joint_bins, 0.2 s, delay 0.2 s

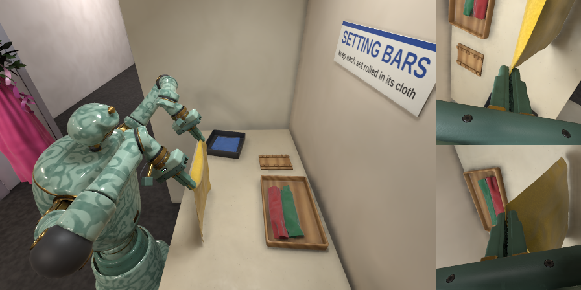R joints 143 38 -90 120 129 -110 28, 480 -128 300, 59 1 -81, -81 1 -59, 2. L joints 150 38 -98 117 -111 104 -45, 480 137 298, 52 0 -85, -85 0 -52, 2. Torso joints 226. Base. Camera 616 -607 786, -8 82 -57, 100 5 -5

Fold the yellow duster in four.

117 125 128 114 119 130 116 0 121 124 124 115 125 123 121 0 128 128 128 128
